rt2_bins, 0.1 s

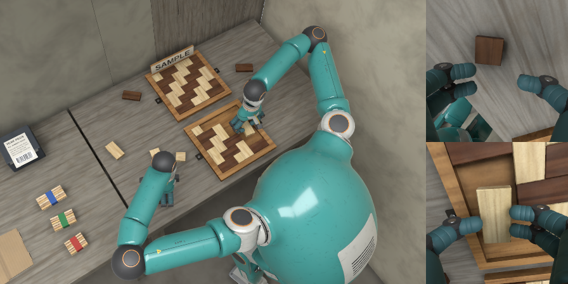R 360 -120 48, 0 0 -100, 34 94 0, 28, tips 0 -24 130, 12 21 131, -12 21 131. L 381 260 38, 0 0 -100, 73 -68 0, 43, tips 0 31 130, 12 -30 131, -12 -30 131. Base. Camera -52 590 1423, 29 -37 -88, -72 -69 5

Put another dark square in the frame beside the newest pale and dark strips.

0 124 131 126 128 128 135 228 128 128 128 128 128 128 128 128 128 129 133 126 128 128 124 167 128 128 128 128 128 128 128 128 128 128 128 128
